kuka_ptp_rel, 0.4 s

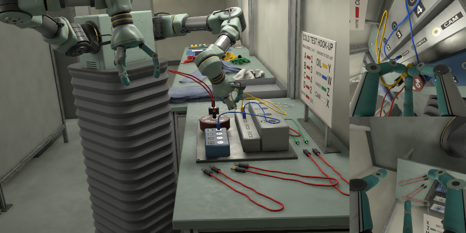R joints 127 54 -113 116 128 -99 -21, 476 -292 365, 26 -4 -97, -32 94 -13, 100, tips 0 -58 147, 50 29 147, -50 29 146. L joints 95 16 -116 99 131 -129 -109, 469 189 168, 0 62 -78, 53 -67 -52, 9, tips 0 9 130, 13 -5 132, -13 -5 133. Torso joints 454. Base. Camera 1284 -949 561, -68 67 -29, 72 69 -8

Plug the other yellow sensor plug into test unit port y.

R: PTP_REL {A1 0.03, A2 -0.09, A3 -0.01, A4 0.04, A5 0.02, A6 0.00, A7 0.11}
R: GRIP(100.3)
L: PTP_REL {A1 -8.23, A2 -14.31, A3 0.72, A4 -22.38, A5 6.82, A6 -7.63, A7 -16.60}
L: GRIP(0.0)
